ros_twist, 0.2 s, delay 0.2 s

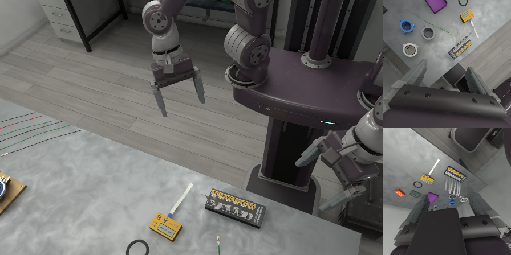R 295 -294 1152, 19 22 -96, -66 75 4, 94. L 395 56 1117, 17 -37 -92, -79 -61 10, 94. Base. Camera 757 -14 1685, -56 -32 -76, -39 92 -10

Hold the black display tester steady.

right_twist: {linear: {x: 0.003, y: 0.025, z: -0.029}, angular: {x: -0.17, y: -0.03, z: 0.33}}
right_gripper: {position: 0.094}
left_twist: {linear: {x: -0.004, y: -0.014, z: -0.045}, angular: {x: -0.07, y: 0.09, z: -0.13}}
left_gripper: {position: 0.094}
cmd_vel: {linear: {x: 0.000, y: 0.000}, angular: {z: 0.00}}
